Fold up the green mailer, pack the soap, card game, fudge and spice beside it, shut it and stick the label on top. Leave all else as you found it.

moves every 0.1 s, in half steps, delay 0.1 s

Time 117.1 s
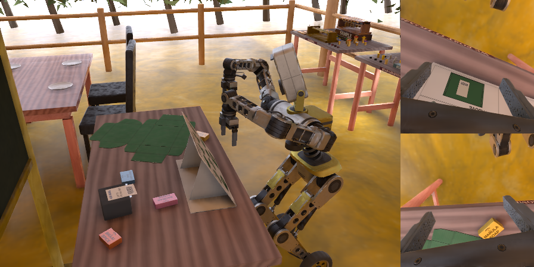C526 R539681716500600500536500407110e589645765 L531693621500600500536500407110e575649565

hold
R500498500 L500498500
R500490500e500490500 L500490500e500490500
R500478500e500478500 L500478500e500478500
R500468500e500468500 L500468500e500468500
R500462500e500462500 L500462500e500462500
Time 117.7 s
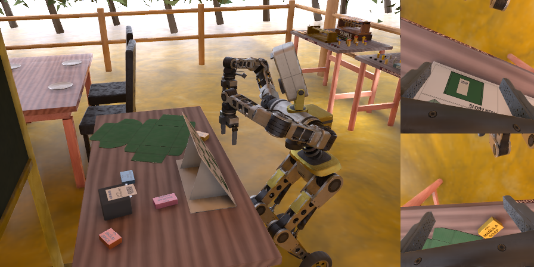C526 R539678716500600500536500407110e589643765 L531690621500600500536500407110e575646565

R500454500e500456498 L500452500e500456502
R500450500e500454498 L500450500e500456502
R500452500e500456498 L500454500e500456502
R500458500e500460500 L500460500e500458500
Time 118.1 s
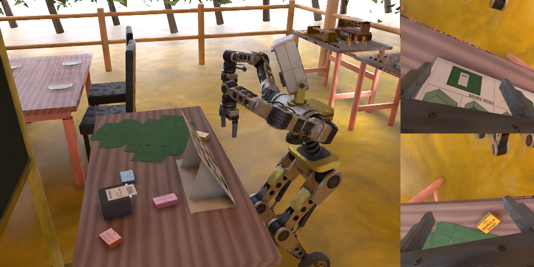C526 R539667716500600500536500407110e589631764 L531679621500600500536500407110e575635565

R500460500e500460500 L500460500e500460500
R500462500e500462500 L500462500e500462500
R500464500e500464500 L500464500e500464500
R500466500e500464500 L500464500e500464500
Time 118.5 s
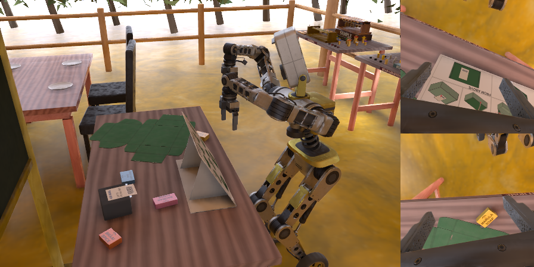C526 R539659716500600500536500407110e589625764 L531671621500600500536500407110e575628565

R500464500e500464500 L500464500e500462500
R500464500e500464500 L500464500e500464500
R500464500e500464500 L500464500e500464500
R500464500e500464500 L500464500e498464500
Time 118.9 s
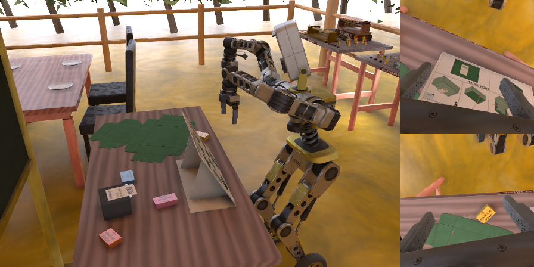C526 R539651716500600500536500407110e589617764 L531663621500600500536500407110e576620565

R500462500e500462500 L500462500e500462500
R500464500e500462500 L500464500e500462500
R500462500e500462500 L500462500e500462500
R500462500e500462500 L500462500e500462500
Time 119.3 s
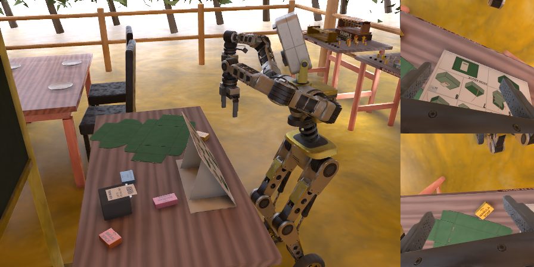C526 R539643716500600500536500407110e589608764 L531655621500600500536500407110e576612565

R500464500e500462500 L500464500e500462500
R500464500e500462500 L500464500e500462500
R500462500e500462500 L500462500e500462500
R500460500e498462500 L500460500e500462500
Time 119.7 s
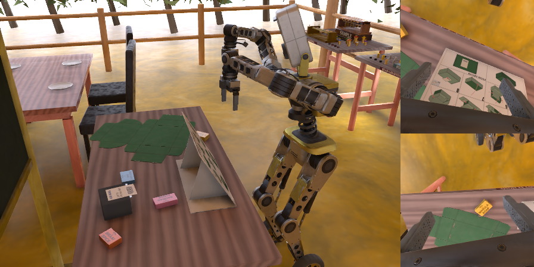C526 R539635716500600500536500407110e589600764 L531647621500600500536500407110e576604565

R500464500e498462502 L500464500e498462500
R500472500e500464504 L500472500e498464498
R500482500e500474502 L500482500e498474498
R500490500 L500490500
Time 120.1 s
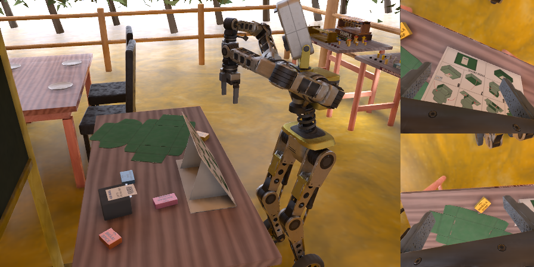C526 R539627716500600500536500407110e589592764 L531639621500600500536500407110e575595565

hold
L500498500
hold
hold
hold
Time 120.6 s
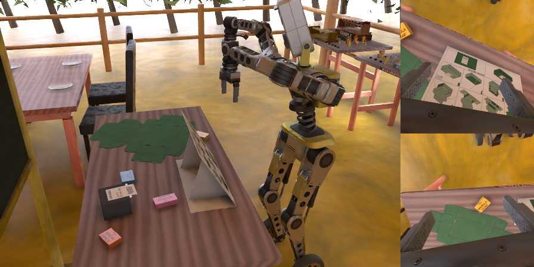C526 R539626716500600500536500407110e589590765 L531638621500600500536500407110e575594565

L500500502502500500500
L504500506506498498500
L509502513514494495500
L515502521523490490500
L520498527533486488500
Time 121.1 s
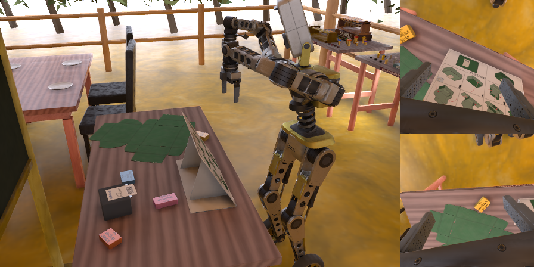C526 R539626717500600500536500407110e589590765 L532638623502600505538504407110e575595564

L526492532541482483500
L531484538549478477500
L533472540554474472500
L532456536560470466500e521546449
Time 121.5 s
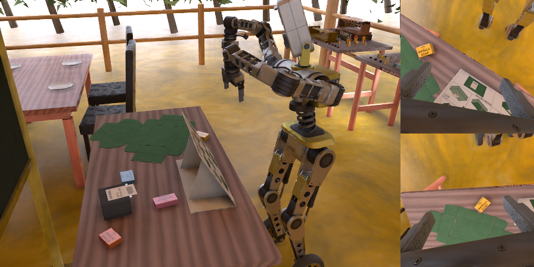C526 R539626717500600500536500407110e589590765 L538637630511593536551525418110e576602556

L532438528565466460500
L527420516569462451500
L520406499570460443500
L511394477572458437500
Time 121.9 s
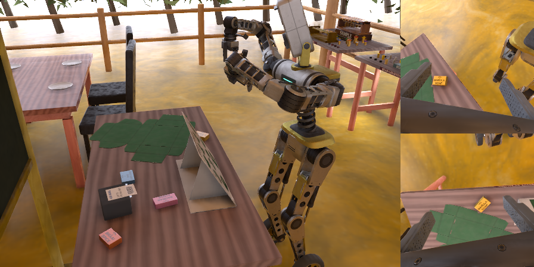C526 R539626717500600500536500407110e589590765 L544624636519560578579538452110e582614545

L501386452574460429500
L493384426575462421500
L484390403577466417500
L478402381576470413500
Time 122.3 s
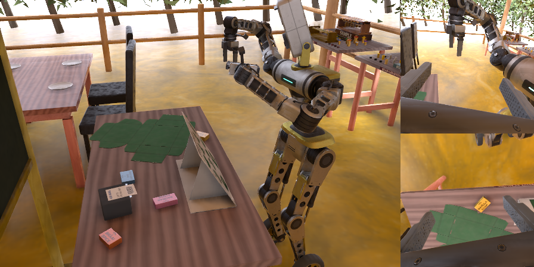C526 R539626716500600500536500407110e589590765 L545599626506501600600505494110e595627532

L475420363576474409500e596552464
R500500500 L472442353576480407500
L472466353576484409500
L475490359576488409500
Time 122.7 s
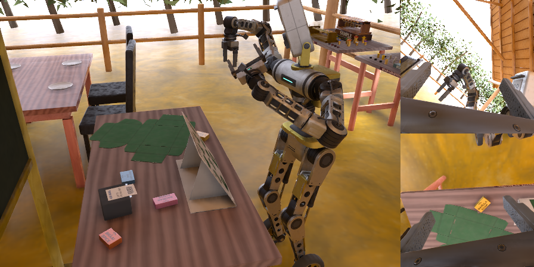C526 R539626716500600500536500407110e589590765 L540582597469454583581441497110e616638524

L480514371574490409500
L485534389574492411500e600486495
L488554409572494411500e594476500
L493570426568492413500
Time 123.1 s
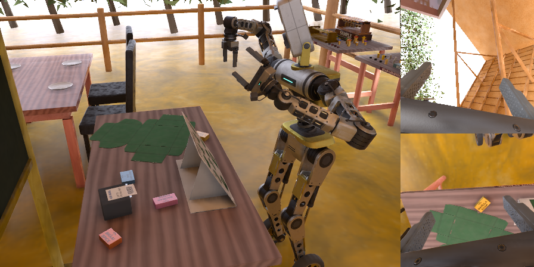C526 R539626716500600500536500407110e589590765 L536584569428451549530414458110e640637522

L498582438565486416500
L504590446559480418500
L515592451551476420500e559424518
L525590458543472425500e547418521
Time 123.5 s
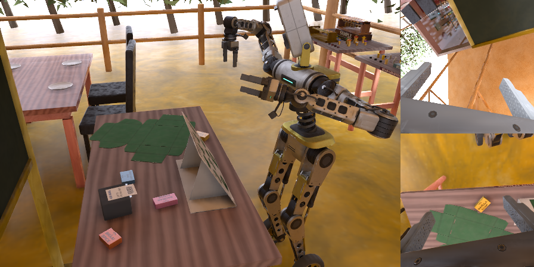C526 R539626716500600500536500407110e589590765 L536602555404488524488441420110e656626524

L534588470537470429500e534418524
L541582479532470434500e522424525
L546576491526472438500e512430523
L550568501522474444500e504434524
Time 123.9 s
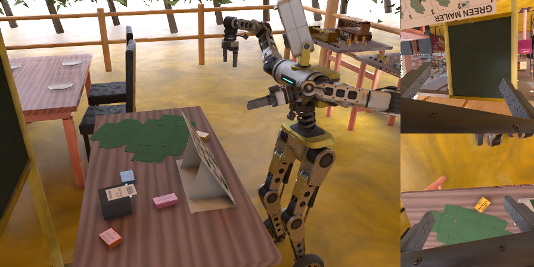C526 R539626716500600500536500407110e589590765 L543621548407535506485477404110e664608529

L551560507519476449500e500436524
L551550511515478453500
L547542513511480459500
L543534513508484465500
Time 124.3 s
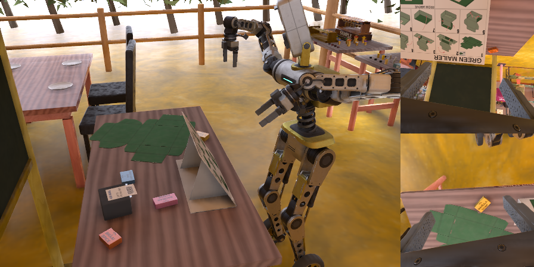C526 R539626717500600500536500407110e589590765 L554634549427568498498495400110e665595534

L537528512506486472500
L529520510505490478500
L518512507503494486500
L510506503501496492500
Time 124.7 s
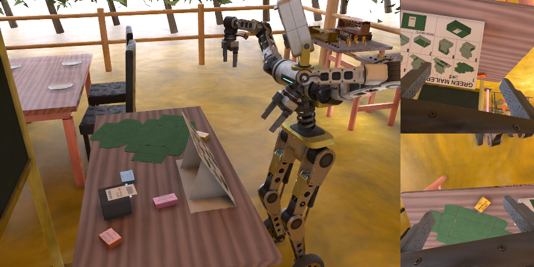C526 R539626717500600500536500407110e589590765 L562640552444583495509500400110e663587538

L504502502
hold
hold
hold
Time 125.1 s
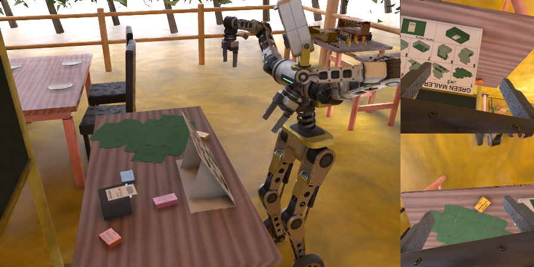C526 R539626716500600500536500407110e589590765 L564641552447585494511500401110e662586538

hold
R500502496498502500500
R499504490492506501500
R497508484488510499500
R496510476484514497500
R496510468478520497500
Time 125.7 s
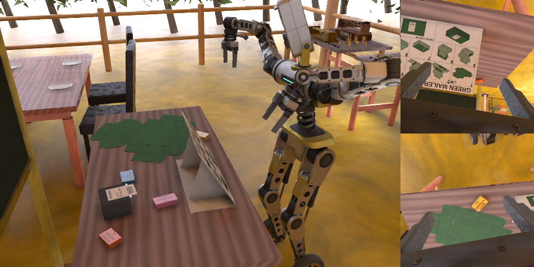C526 R538627714500600494530494405110e588592765 L564641552447585494511500401110e662586538

R496510462474524496500
R495510456469526492500
R495508448465530488500
R494502442463536484500e493526511
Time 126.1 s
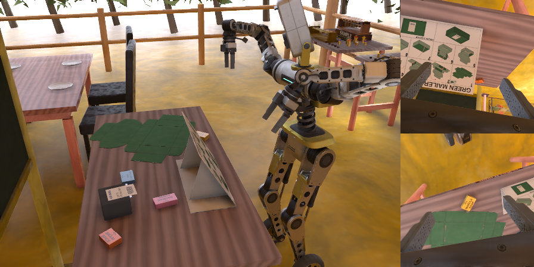C526 R538629706502597476515476404110e588595767 L564641552447585494510500401110e662586538

R496498438459540481500e491532511
R494492432456542475500e489532511
R493484428452542467500e485534509
R491476426451544459500e483538511
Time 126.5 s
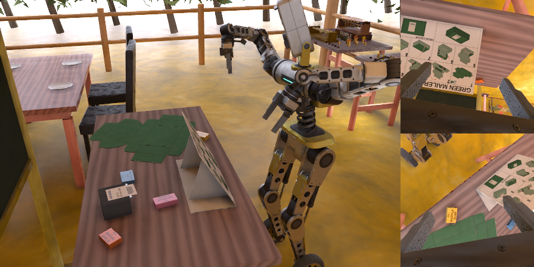C526 R537629693504585447482449416110e585601769 L564641552447585494510500401110e662586538

R489468427451546451500e481538509
R487460429448546443500e478538505
R484454433448544433500e476540504
R480448437449542425500e472538500
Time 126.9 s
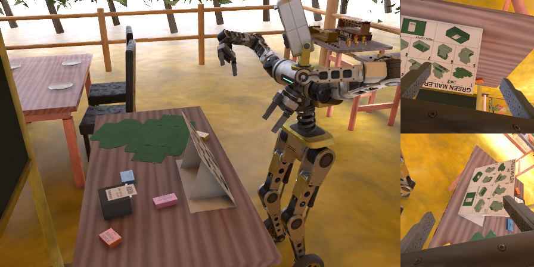C526 R535622677507557418437439453110e581610771 L563641552447585494510500401110e662586538

R474446442450538417500e470534498
R471446448452534409500e468534496
R463450452454530403500e466532494
R459456457455524397500e461530493
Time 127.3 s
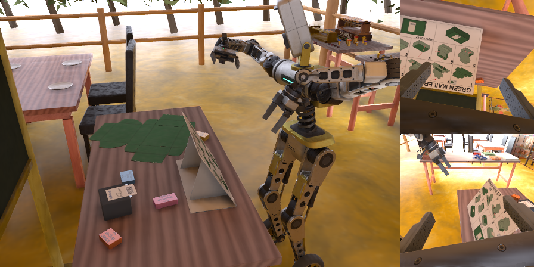C526 R530611664504519402402482493110e574618770 L563641552447585494511500401110e662586538

R455466461457520393500e461526489
R449476461459516388500
R447488461462512386500
R447504461466510384500e457518479 Le500500500
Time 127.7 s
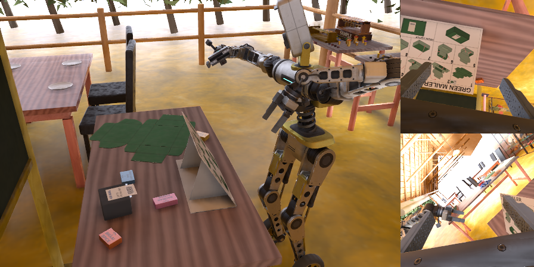C526 R520603655490489401420559501110e565624767 L564641552447585494511500401110e662586538

R449518461468510384500e457510479
R453530461470510384500
R457548461474510385500
R463560460479512389500
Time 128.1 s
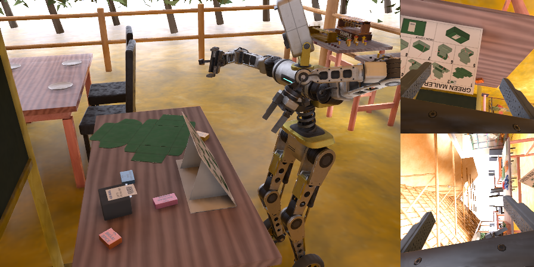C526 R509606646470484406494599485110e556627762 L564641552447585494511500401110e662586538

R470572464483516391500e458496471
R478582469487522395500e460492469
R486586477492528402500e464488470 Le498500500
R495592486496532408500e468486470 Le498500500
